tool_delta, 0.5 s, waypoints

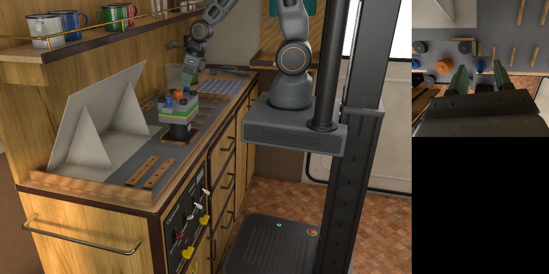R -77 339 1179, -33 94 5, 14 0 99, 50. Base. Camera 1341, -1 44 90, 100 2 0

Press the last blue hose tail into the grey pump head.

R466491441500502500500 B500500500
